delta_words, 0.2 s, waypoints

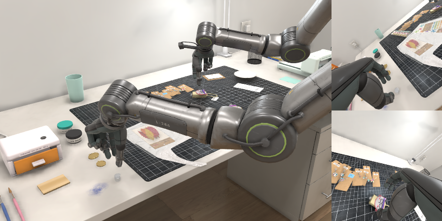R 130 523 1378, 1 100 -1, 0 1 100, 64, tips 18 15 148, 28 96 149, 7 97 149, -11 48 78, -26 47 71. L -154 529 790, 1 100 -1, 52 -1 -85, 34, tips 18 -30 148, 28 -82 149, 7 -81 149, -12 -48 79, -25 -47 71. Camera 611, -1 44 90, 100 2 0

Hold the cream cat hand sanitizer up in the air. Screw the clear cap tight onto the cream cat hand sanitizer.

R right 2 down 25 away 2 tipaway 1 cw 1 open 1t500500500i500500500m500500500r500500500l500500500 L right 1 down 23 away 4 cw 1 close 1t500500500m500500500r500501500l500500499
